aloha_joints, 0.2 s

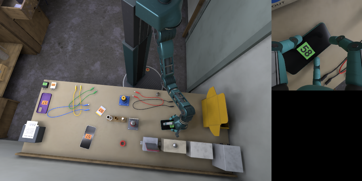R joints 30 32 85 -11 -85 157, 472 -317 29, -31 -29 -91, -92 32 21, 73, tips 0 -48 152, 37 21 152, -38 22 153. Torso joints 619. Base. Camera 310 -538 1072, -19 23 -95, 76 65 1
[0.518, 0.561, 1.491, -0.200, -1.491, 2.745, 0.49, 0.000, -0.048, 0.152, 0.037, 0.021, 0.152, -0.038, 0.022, 0.153, 0.619, 0.000, 0.000, 0.000]

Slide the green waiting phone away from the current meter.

[0.510, 0.566, 1.473, -0.201, -1.484, 2.752, 0.49, 0.000, -0.049, 0.153, 0.037, 0.021, 0.152, -0.036, 0.021, 0.152, 0.618, 0.000, 0.000, 0.000]
